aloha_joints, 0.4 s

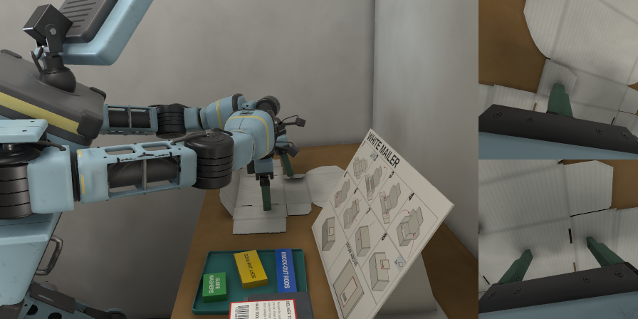R joints 115 -6 -87 52 81 -88 75, 592 56 15, 1 0 -100, -30 -95 0, 106. L joints 105 20 -62 55 69 -81 15, 711 171 25, 21 -21 -96, -27 -95 15, 0. Torso joints 318. Base. Camera 271 -930 497, 24 91 -33, 96 -28 -9
[1.836, 0.350, -1.081, 0.962, 1.197, -1.415, 0.257, 0.00, 2.005, -0.108, -1.517, 0.901, 1.411, -1.536, 1.311, 0.96, 0.318, 0.000, 0.000, 0.000]

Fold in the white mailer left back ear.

[1.904, 0.305, -1.089, 0.900, 1.204, -1.510, 0.236, 0.20, 1.975, -0.114, -1.533, 0.881, 1.404, -1.513, 1.274, 0.97, 0.317, 0.000, 0.000, 0.000]
